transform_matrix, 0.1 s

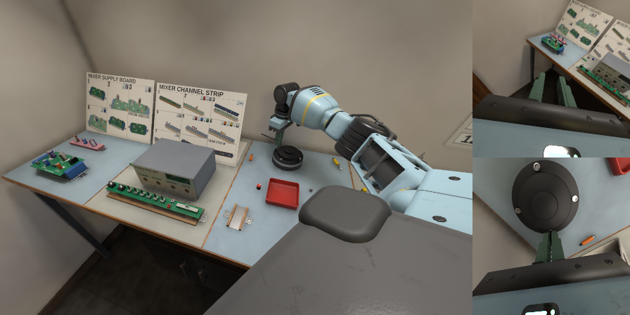R 530 -608 82, -1 0 -100, -12 99 0, 4. L 551 350 263, 85 -34 -41, -37 -93 0, 25. Base. Head -40 40. Camera 154 -55 532, 59 -49 -64, -64 -77 0
right matrix: -0.993 -0.121 -0.005 0.530 -0.121 0.993 -0.004 -0.608 0.006 -0.003 -1.000 0.082; gripper: 0.004
left matrix: 0.382 -0.371 0.847 0.551 -0.157 -0.929 -0.336 0.350 0.911 -0.004 -0.413 0.263; gripper: 0.025
base: 0.000 0.000 0.000
head: -0.700 0.696

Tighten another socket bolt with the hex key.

right matrix: -0.945 0.326 -0.001 0.529 0.326 0.945 -0.008 -0.610 -0.001 -0.008 -1.000 0.082; gripper: 0.000
left matrix: 0.382 -0.371 0.846 0.551 -0.157 -0.929 -0.336 0.350 0.911 -0.004 -0.413 0.263
head: -0.697 0.697
